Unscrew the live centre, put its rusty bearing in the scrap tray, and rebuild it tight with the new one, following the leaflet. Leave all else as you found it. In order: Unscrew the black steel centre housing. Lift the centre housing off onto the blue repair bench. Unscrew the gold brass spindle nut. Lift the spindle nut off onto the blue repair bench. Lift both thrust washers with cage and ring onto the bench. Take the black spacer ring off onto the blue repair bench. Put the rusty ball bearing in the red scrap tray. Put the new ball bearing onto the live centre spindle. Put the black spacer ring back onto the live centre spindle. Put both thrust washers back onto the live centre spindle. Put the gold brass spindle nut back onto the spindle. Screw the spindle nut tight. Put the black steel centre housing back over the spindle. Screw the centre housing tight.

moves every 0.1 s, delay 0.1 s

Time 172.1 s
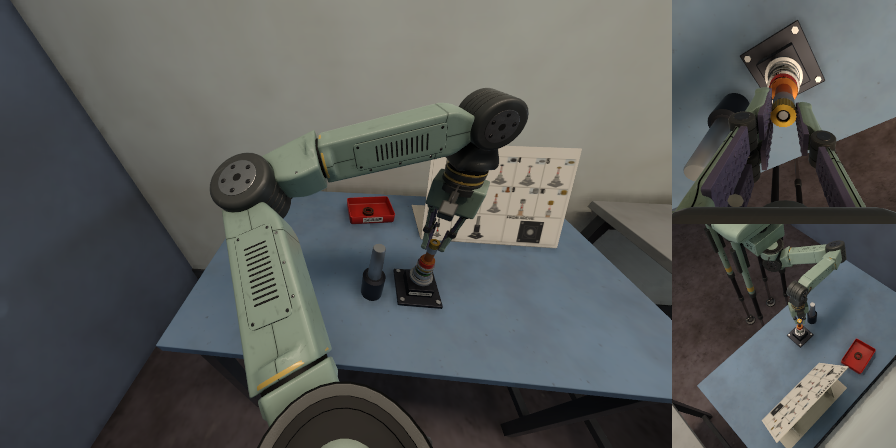C541 R553587335500600500582500443020e467550326

hold
hold
R501500500500509500500
R501500500500516500500e500504502
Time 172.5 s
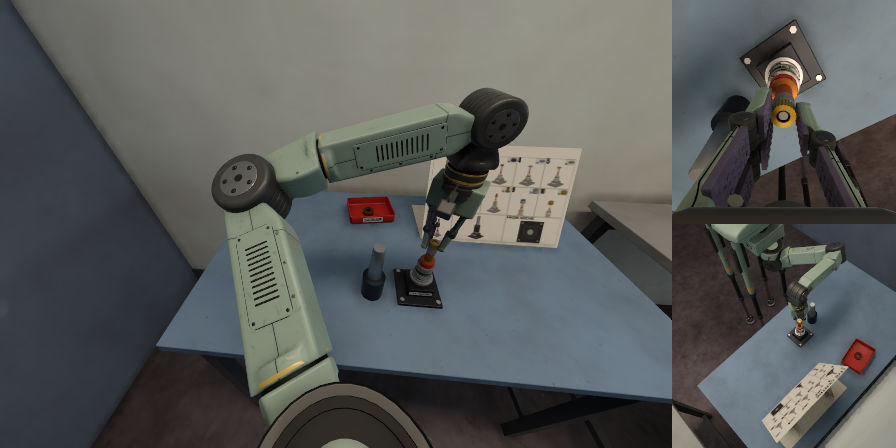C541 R553587335499600500578500438020e467551326

R501500500500515499500
R501500500500510499500
R500500500500506500500
hold
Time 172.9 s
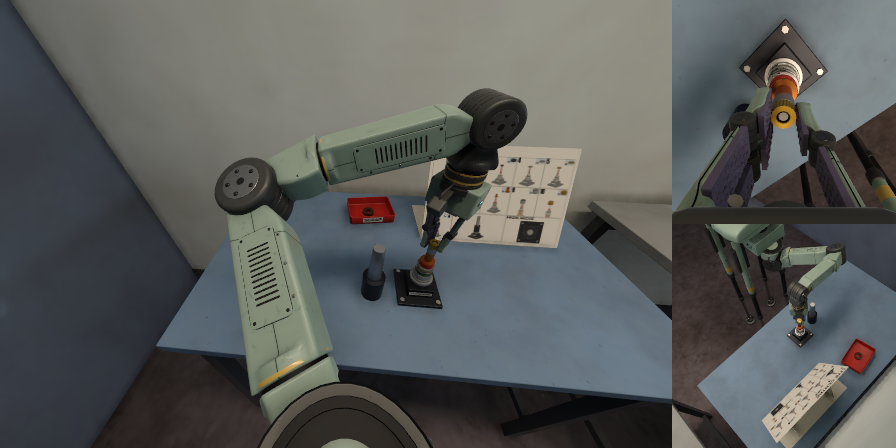C541 R553587335500600500566500425020e467553327

hold
R501500500500500500515
hold
hold
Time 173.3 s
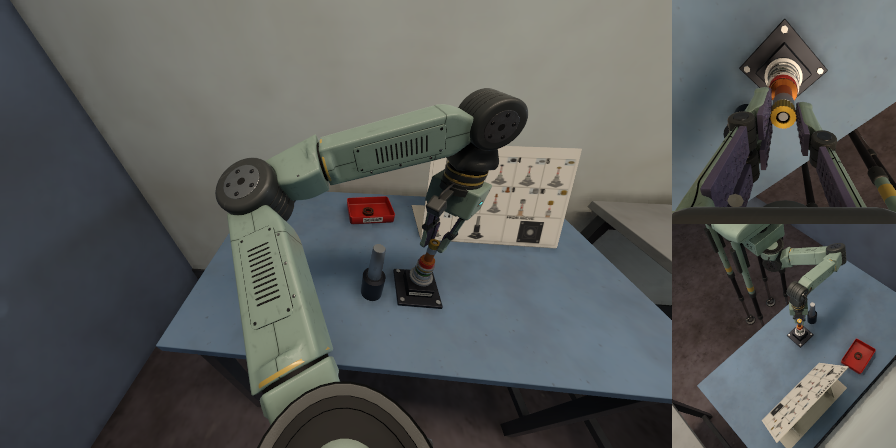C541 R553587335500600500565500424024e467553327

hold
R499499500500499500500
R499494500500492500500
R499487500500482500500
